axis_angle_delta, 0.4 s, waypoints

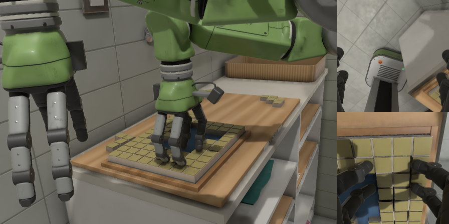R 444 -121 55, -1 0 -100, 39 92 -1, 51, tips 19 -34 146, 18 33 147, -18 34 146, -18 -33 146. L 555 133 168, 0 0 -100, 30 -95 0, 126, tips 18 74 147, 18 -74 147, -18 -74 147, -18 74 147. Base. Camera 356 451 330, 18 -93 -31, -98 -16 -8

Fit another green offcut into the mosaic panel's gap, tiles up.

right position: 0.0 0.0 0.1; gripper: 6.1; thumb: 0.0 -0.6 0.0; index: 0.0 0.5 0.0; middle: 0.0 0.6 0.0; ring: 0.0 -0.6 0.0
base: 0.0 0.0 0.0
